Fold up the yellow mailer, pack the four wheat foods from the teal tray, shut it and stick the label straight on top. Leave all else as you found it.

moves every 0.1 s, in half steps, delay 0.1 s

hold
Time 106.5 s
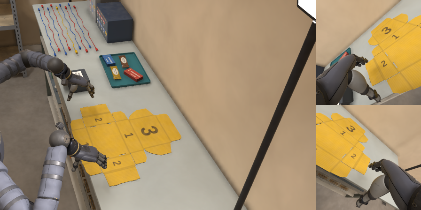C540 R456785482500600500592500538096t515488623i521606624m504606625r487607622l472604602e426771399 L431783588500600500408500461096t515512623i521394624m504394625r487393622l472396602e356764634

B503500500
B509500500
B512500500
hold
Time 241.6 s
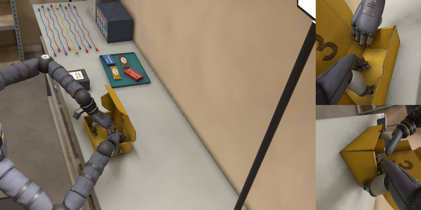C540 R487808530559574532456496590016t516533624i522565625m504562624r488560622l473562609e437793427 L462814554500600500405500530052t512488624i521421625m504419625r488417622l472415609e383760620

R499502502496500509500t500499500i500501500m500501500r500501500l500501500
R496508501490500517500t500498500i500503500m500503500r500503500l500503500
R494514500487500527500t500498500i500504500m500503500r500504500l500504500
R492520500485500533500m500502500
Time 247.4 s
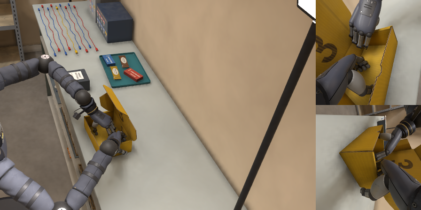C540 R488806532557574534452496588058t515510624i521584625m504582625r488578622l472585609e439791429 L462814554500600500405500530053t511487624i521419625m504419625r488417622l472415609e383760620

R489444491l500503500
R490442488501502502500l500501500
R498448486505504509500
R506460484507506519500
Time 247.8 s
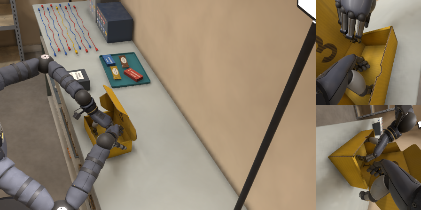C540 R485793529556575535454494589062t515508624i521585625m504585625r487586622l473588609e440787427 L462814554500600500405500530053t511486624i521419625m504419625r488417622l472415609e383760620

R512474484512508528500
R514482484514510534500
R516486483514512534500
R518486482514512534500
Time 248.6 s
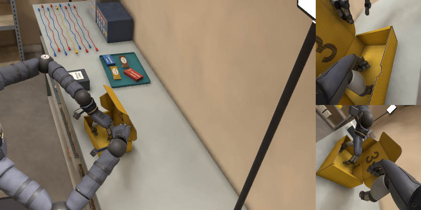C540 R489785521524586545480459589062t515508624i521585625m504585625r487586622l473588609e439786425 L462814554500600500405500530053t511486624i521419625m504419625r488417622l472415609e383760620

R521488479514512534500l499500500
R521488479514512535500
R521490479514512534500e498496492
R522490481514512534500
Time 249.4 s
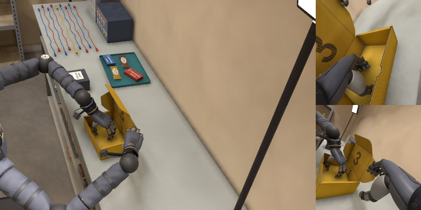C540 R494779513492579561517441579062t515508624i521585625m504585625r488586622l472588609e438787423 L462814554500600500405500530053t511486624i521419625m504419625r488417622l472415609e383760620

R524496491512512534500
R527496492514512534500
R536496496514512534500
R548496499512510536500
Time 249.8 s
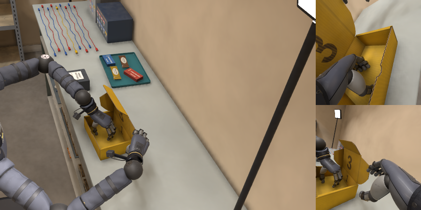C540 R500777511478567570541441569062t515508624i521585625m504585625r488586622l473588609e439788425 L462814554500600500405500530053t511486624i521419625m504419625r488417622l472415609e383760620

R554498508512510536500
R556504515510512535500
R557506519510512535500
R558506521512512534500
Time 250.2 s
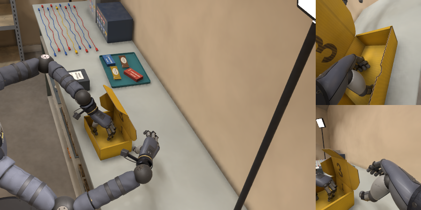C540 R509776513469556577559448562062t515508624i521585625m504585625r488586622l473588609e442787431 L462814554500600500405500530053t511486624i521419625m504419625r488417622l472415609e383760620

R555506524512512534500
R545506527511510530500
R521504538505506519500
R496502551e501504512
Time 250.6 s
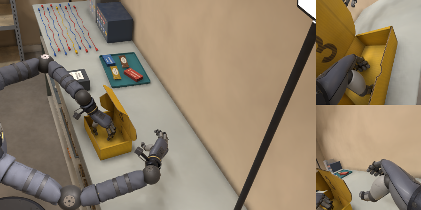C540 R518776520463540584574459553062t515508624i521585625m504585625r488586622l473588609e446784443 L462814554500600500405500530053t511487624i521419625m504419625r488417622l472415609e383760620

R481502557
R477504550
R468506526500502500500
R461508501
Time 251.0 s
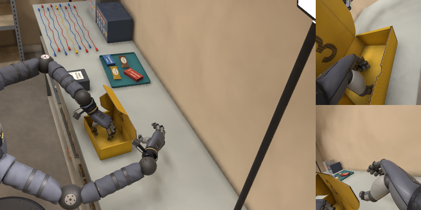C540 R512776529463541584575459552062t515508624i521585625m504585625r488586622l473588609e445787442 L462814554500600500405500530053t511486624i521419625m504419625r488417622l472415609e383760620

R474506491
R493504496
hold
hold
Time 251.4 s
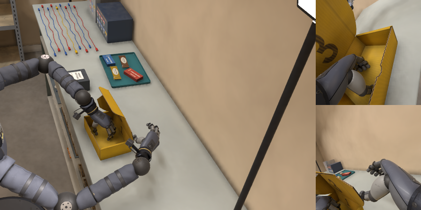C540 R509776528464540584575459552062t514509624i521585625m504585625r488586622l473588609e443790438 L462814554500600500405500530053t511487624i521419625m504419625r488417622l472415609e383760620

Rt501500500
hold
R490506501
R466508499
R451508502t501499500
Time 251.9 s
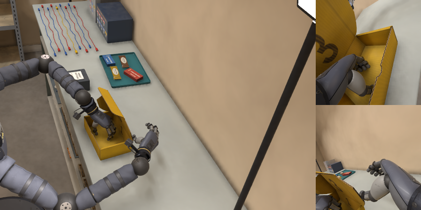C540 R505777528464541584575459552061t514509624i521585625m504585625r488586622l473588609e441791435 L462814554500600500405500530053t511487624i521419625m504419625r488417622l472415609e383760620

R445506511
R451506524t502497501e484510473
R459508532e492506488
R470506533t501500500i500498500m500499500r500497500l500497500e498504499
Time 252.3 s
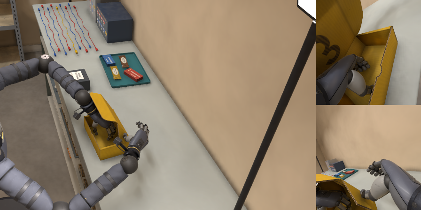C540 R495777531465540584575458551054t513516624i521585625m504585625r488586622l473588609e438794429 L462814554500600500405500530053t511487624i521420625m504419625r488417622l472415609e383760620

R478510531t502494500i500497500m500498500l499499500
R483510530t502495500i500495500m500495500r500495500l500496500
R489510528l500497500
R493510525t502496501i500495500m500495500r500495500l500496500
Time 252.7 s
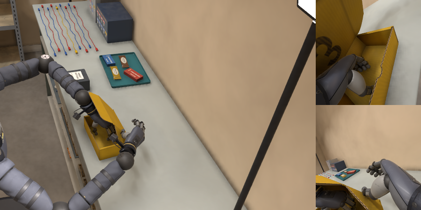C540 R492777535464540584575459552046t513520624i521581625m504581625r488581622l473583609e438794431 L462814554500600500405500531054t510488624i521420625m504419625r488417622l472415609e383760620

R494510523t502499500i500499500m499500500l500496500
R493510521t502507499i500496500m500498500r500495500l500495500
R493510521t503514497i500492499m500496499
R495510518t503517496i499488498m500493499r500496500l500496500
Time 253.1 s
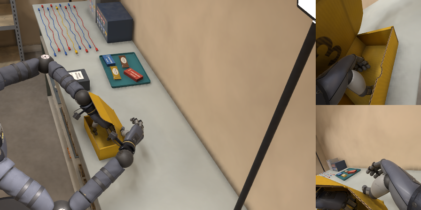C540 R491778538463541584575459552032t515530622i521575625m504578625r488576622l473578609e438795432 L462814554500600500405500531054t510488624i521420625m504419625r488417622l472415609e383760620

R498508515t502518495i499487498m500492499r500496500l500496500
R500506515t501510497m500494499r500495500l500495500
R502504514t500505499i500494499m500495499r500496500l500496500
R501504512t500499502i500498500m500496500r500495500l500495500
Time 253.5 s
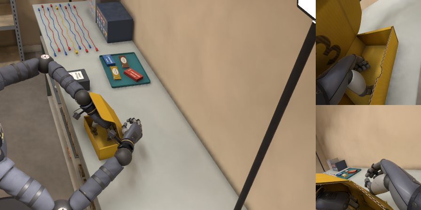C540 R490778541463540584575459552005t517546618i520562623m504570623r488570622l473573609e438795433 L462814554500600500405500531053t511488624i521420625m504418625r488417622l472415609e383760620

R503506512i500499500
R503506512t500503500i500497500m500496500r500495500l499495500
R505506511t501507497i500494499m500495499
R505504511r500496500l500496500
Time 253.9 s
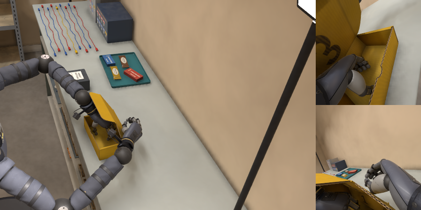C540 R490779543464540584575459552000t517548619i520559623m504565623r488565622l472567609e439795435 L462814554500600500405500531053t511488624i521420625m504418625r488417622l472415609e383760620

R505504511t501509496i500493498m500495499r500496500l500496500
R507504510t500501500i500497500m500499501
R509506510t499494504i500501501m500501502r500498500l500498500
Rt499488505i500503501m500503502r500498500l500498500
